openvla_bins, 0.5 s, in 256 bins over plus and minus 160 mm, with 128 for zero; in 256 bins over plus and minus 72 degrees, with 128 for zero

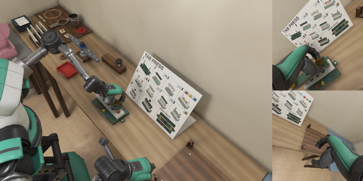R 8 306 796, 0 65 76, 91 -31 26, 50, tips 15 14 124, 24 79 126, 7 79 126, -10 40 66, -21 39 59. L -101 62 1151, 1 65 76, -83 43 -36, 32, tips 15 -24 125, 24 -71 125, 6 -70 126, -10 -40 66, -22 -39 59. Base. Camera 1064, 0 -64 -77

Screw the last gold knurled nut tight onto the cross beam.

128 128 128 128 128 128 133 128 128 128 128 128 128 128 128 128 128 128 128 128 128 128 128 128 128 129 63 50 59 128 129 127 128 134 128 128 130 127 128 128 128 128 128 128 128 128 128
